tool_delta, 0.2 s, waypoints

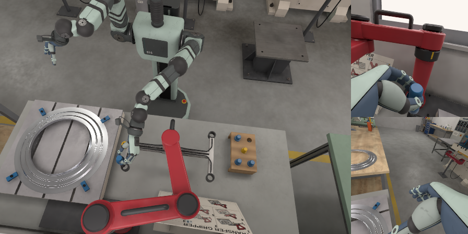R -541 722 655, -35 82 -45, -61 16 77, 81, tips 13 -10 103, 18 89 104, 3 90 105, -11 90 102. L -208 870 238, -70 55 -46, -55 0 84, 20, tips 13 -21 105, 19 -54 105, 5 -54 105, -8 -36 47. Base. Camera 1201, 2 89 45, 100 -3 0

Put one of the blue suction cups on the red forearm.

R500500501 L484502515500500500485t501489496i500505499m500504499r500500500 B500499500
